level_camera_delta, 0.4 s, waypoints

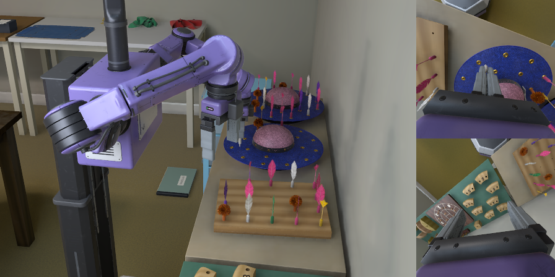R 31 526 1002, 0 100 0, 54 0 84, 94. L 122 828 1663, 0 100 -1, 2 1 100, 6. Base. Camera 965, 0 45 89, 100 0 0

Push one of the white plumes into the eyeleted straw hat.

R500500500500500500500 L521491592501443500494 B500500500
